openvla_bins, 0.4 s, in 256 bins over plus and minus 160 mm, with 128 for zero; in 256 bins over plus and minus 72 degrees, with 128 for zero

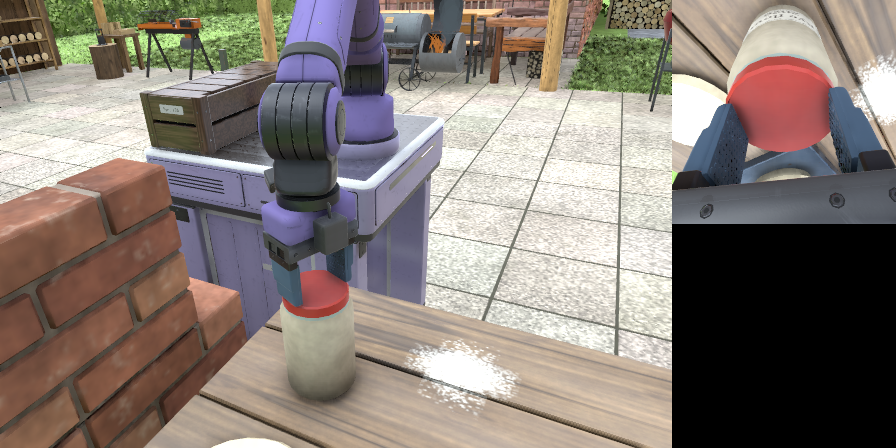R -25 64 576, 5 89 46, 78 -32 54, 62. Camera 1358, -5 -89 -46

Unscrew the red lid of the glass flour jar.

126 122 123 124 52 88 168
